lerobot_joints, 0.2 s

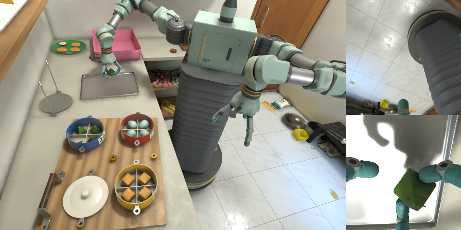R joints 73 131 -111 114 -110 64 -32, 32 -610 44, 0 0 -100, -100 7 0, 50, tips 0 -40 137, 26 14 133, -26 14 134. L joints 101 32 -89 112 -116 114 -47, 438 113 238, 0 0 -100, 0 -100 0, 142, tips 0 82 147, 71 -41 147, -71 -41 147. Torso joints 366. Base. Camera 976 -51 732, -72 -10 -69, -23 97 10
{"right_j1.pos": 72.9, "right_j2.pos": 131.5, "right_j3.pos": -111.2, "right_j4.pos": 114.0, "right_j5.pos": -110.3, "right_j6.pos": 63.6, "right_j7.pos": -32.0, "right_grip.pos": 35, "right_thumb_x.pos": 0.0, "right_thumb_y.pos": -40.3, "right_thumb_z.pos": 136.5, "right_index_x.pos": 26.2, "right_index_y.pos": 13.7, "right_index_z.pos": 133.3, "right_middle_x.pos": -26.0, "right_middle_y.pos": 13.9, "right_middle_z.pos": 133.5, "left_j1.pos": 101.2, "left_j2.pos": 31.8, "left_j3.pos": -88.6, "left_j4.pos": 111.7, "left_j5.pos": -116.2, "left_j6.pos": 114.1, "left_j7.pos": -47.3, "left_grip.pos": 100, "left_thumb_x.pos": 0.0, "left_thumb_y.pos": 82.0, "left_thumb_z.pos": 146.6, "left_index_x.pos": 71.1, "left_index_y.pos": -41.0, "left_index_z.pos": 146.5, "left_middle_x.pos": -71.1, "left_middle_y.pos": -41.0, "left_middle_z.pos": 146.5, "t1.pos": 365.7, "forward.pos": 0.0, "left.pos": 0.0, "turn_left.pos": 0.0}

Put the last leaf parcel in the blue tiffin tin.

{"right_j1.pos": 67.9, "right_j2.pos": 133.7, "right_j3.pos": -100.2, "right_j4.pos": 117.0, "right_j5.pos": -106.9, "right_j6.pos": 70.3, "right_j7.pos": -33.9, "right_grip.pos": 25, "right_thumb_x.pos": 0.0, "right_thumb_y.pos": -39.7, "right_thumb_z.pos": 136.4, "right_index_x.pos": 22.9, "right_index_y.pos": 13.0, "right_index_z.pos": 132.1, "right_middle_x.pos": -22.8, "right_middle_y.pos": 13.3, "right_middle_z.pos": 132.5, "left_j1.pos": 101.4, "left_j2.pos": 31.7, "left_j3.pos": -88.5, "left_j4.pos": 111.5, "left_j5.pos": -116.0, "left_j6.pos": 114.3, "left_j7.pos": -47.5, "left_grip.pos": 100, "left_thumb_x.pos": 0.0, "left_thumb_y.pos": 82.0, "left_thumb_z.pos": 146.6, "left_index_x.pos": 71.1, "left_index_y.pos": -41.0, "left_index_z.pos": 146.5, "left_middle_x.pos": -71.1, "left_middle_y.pos": -41.0, "left_middle_z.pos": 146.5, "t1.pos": 363.7, "forward.pos": -0.1, "left.pos": 0.0, "turn_left.pos": 0.0}
